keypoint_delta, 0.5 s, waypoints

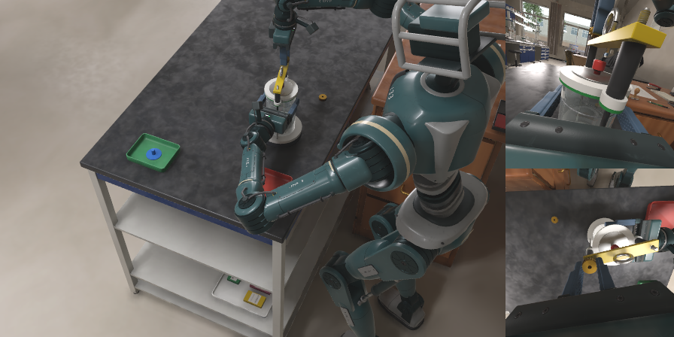R 67 1154 1426, 1 100 1, -24 1 -97, 24. L 55 1267 1372, 41 -1 91, 91 0 -41, 89. Base. Camera 1415, -2 76 65, 100 3 0

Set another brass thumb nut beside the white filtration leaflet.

R509480502499500491500500511 L500496500492504504508502496 B500500500
